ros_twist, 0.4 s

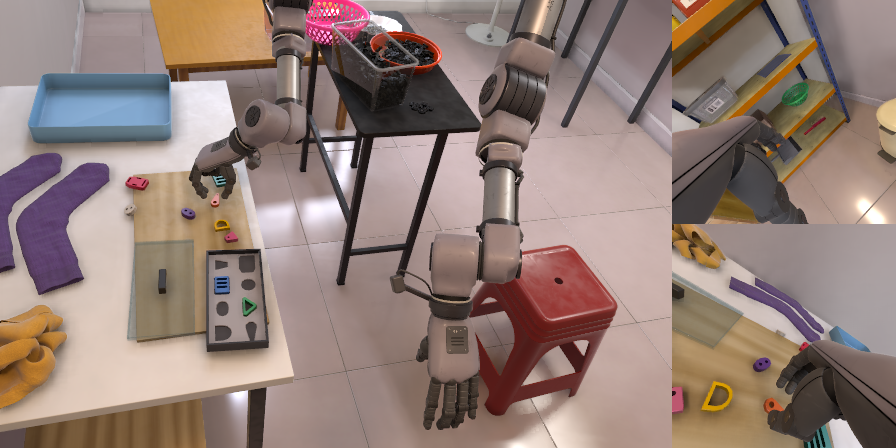R 104 -396 46, 0 0 -100, -12 -99 0, 29, tips 15 25 124, 22 69 125, 5 69 125, -11 40 66, -27 38 60. L 622 -23 104, 0 0 -100, -100 0 0, 96, tips 15 12 123, 26 -105 124, 5 -106 125, -16 -106 122, -40 -102 103. Base. Camera 1082 -308 916, -71 14 -69, 8 99 12

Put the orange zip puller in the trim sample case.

right_twist: {linear: {x: -0.003, y: 0.001, z: -0.004}, angular: {x: 0.00, y: 0.00, z: 0.00}}
right_gripper: {position: 0.029}
right_thumb: {thumb_x: 0.000, thumb_y: 0.000, thumb_z: 0.000}
right_index: {index_x: 0.000, index_y: 0.000, index_z: 0.000}
right_middle: {middle_x: 0.000, middle_y: 0.000, middle_z: 0.000}
right_ring: {ring_x: 0.000, ring_y: 0.000, ring_z: 0.000}
right_little: {little_x: 0.000, little_y: 0.000, little_z: 0.000}
left_twist: {linear: {x: 0.000, y: 0.000, z: 0.000}, angular: {x: 0.00, y: 0.00, z: 0.00}}
left_gripper: {position: 0.096}
left_thumb: {thumb_x: 0.000, thumb_y: 0.000, thumb_z: 0.000}
left_index: {index_x: 0.000, index_y: 0.000, index_z: 0.000}
left_middle: {middle_x: 0.000, middle_y: 0.000, middle_z: 0.000}
left_ring: {ring_x: 0.000, ring_y: 0.000, ring_z: 0.000}
left_little: {little_x: 0.000, little_y: 0.000, little_z: 0.000}
cmd_vel: {linear: {x: 0.000, y: 0.000}, angular: {z: 0.000}}
